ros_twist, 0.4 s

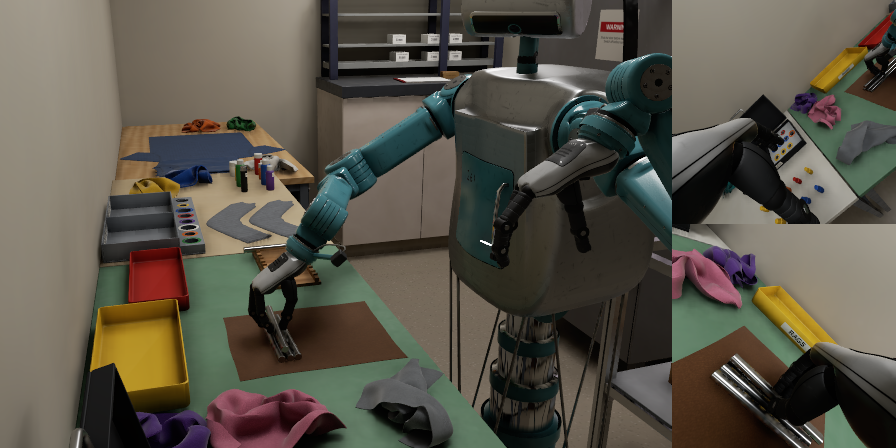R 547 1 34, -1 0 -100, 100 3 -1, 8, tips 15 32 124, 19 55 125, 4 55 125. L 292 442 312, 0 0 -100, -100 0 0, 96, tips 15 12 123, 21 -106 124, 4 -106 125. Base. Camera 749 1102 589, -27 -91 -31, -96 28 0

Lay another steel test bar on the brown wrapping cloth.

right_twist: {linear: {x: 0.001, y: 0.000, z: -0.013}, angular: {x: 0.00, y: 0.00, z: 0.00}}
right_gripper: {position: 0.000}
right_thumb: {thumb_x: 0.000, thumb_y: 0.000, thumb_z: 0.000}
right_index: {index_x: 0.000, index_y: 0.000, index_z: 0.000}
right_middle: {middle_x: 0.000, middle_y: 0.000, middle_z: 0.000}
left_twist: {linear: {x: 0.000, y: 0.000, z: 0.000}, angular: {x: 0.00, y: 0.00, z: 0.00}}
left_gripper: {position: 0.096}
left_thumb: {thumb_x: 0.000, thumb_y: 0.000, thumb_z: 0.000}
left_index: {index_x: 0.000, index_y: 0.000, index_z: 0.000}
left_middle: {middle_x: 0.000, middle_y: 0.000, middle_z: 0.000}
cmd_vel: {linear: {x: 0.000, y: 0.000}, angular: {z: 0.000}}
